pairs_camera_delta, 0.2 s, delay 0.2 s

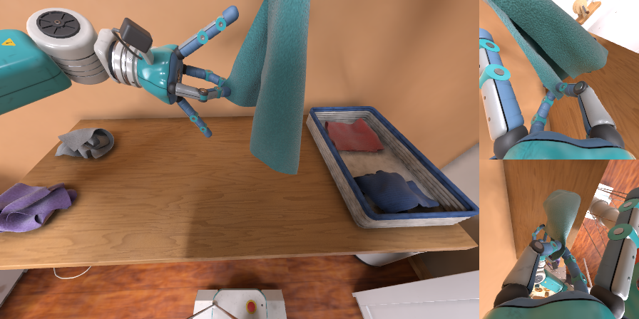R 48 -201 133, -9 65 75, -50 63 -60, 0, tips 0 -5 121, 98 0 106, 0 9 122, -97 0 107. L -24 -115 285, 96 18 21, 1 74 -67, 0, tips 0 2 120, 98 0 107, 0 -11 123, -99 0 106. Base. Head 0 48. Camera 354, 0 -67 -74

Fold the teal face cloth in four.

R: position x=+0 y=+0 z=-1 rotation rx=+1.2 ry=-10.2 rz=-10.9 grip=-1 thumb thumb_x=+0 thumb_y=+7 thumb_z=-4 index index_x=+1 index_y=+0 index_z=-1 middle middle_x=+0 middle_y=-11 middle_z=-6 ring ring_x=-1 ring_y=+0 ring_z=-1 | L: position x=-1 y=+1 z=+0 rotation rx=+0.0 ry=-0.4 rz=+0.3 grip=-1 thumb thumb_x=+0 thumb_y=-4 thumb_z=-2 index index_x=+0 index_y=+0 index_z=+0 middle middle_x=+0 middle_y=+13 middle_z=-7 ring ring_x=+0 ring_y=+0 ring_z=+0 | base forward=+0 left=+0 turn_left=+0.0 | head pan=+0.1 tilt=+0.0
